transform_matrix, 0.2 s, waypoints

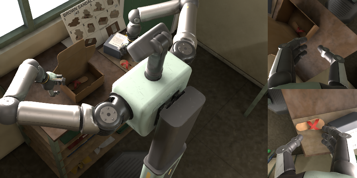R 443 -321 953, 5 0 -100, 100 -6 5, 54, tips 0 -37 145, 23 35 147, 0 35 147, -23 35 147. L 510 157 1013, -1 -43 -90, -57 75 -35, 30, tips 0 25 145, 23 -23 146, 0 -23 146, -23 -23 147. Base. Camera -338 644 2348, 35 -47 -81, -73 -68 8
right matrix: 0.065 0.997 0.052 0.443 0.998 -0.065 -0.003 -0.321 0.000 0.052 -0.999 0.953; gripper: 0.054; thumb: 0.000 -0.037 0.145; index: 0.023 0.035 0.147; middle: 0.000 0.035 0.147; ring: -0.023 0.035 0.147
left matrix: -0.823 -0.568 -0.011 0.510 -0.510 0.746 -0.428 0.157 0.251 -0.347 -0.904 1.013; gripper: 0.030; thumb: 0.000 0.025 0.145; index: 0.023 -0.023 0.146; middle: 0.000 -0.023 0.146; ring: -0.023 -0.023 0.147
base: 0.000 0.000 0.000

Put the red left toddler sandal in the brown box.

right matrix: 0.043 0.998 0.051 0.447 0.999 -0.043 -0.001 -0.319 0.001 0.051 -0.999 0.921; index: 0.023 0.036 0.147
left matrix: -0.823 -0.569 -0.010 0.509 -0.510 0.746 -0.428 0.156 0.251 -0.347 -0.904 1.014
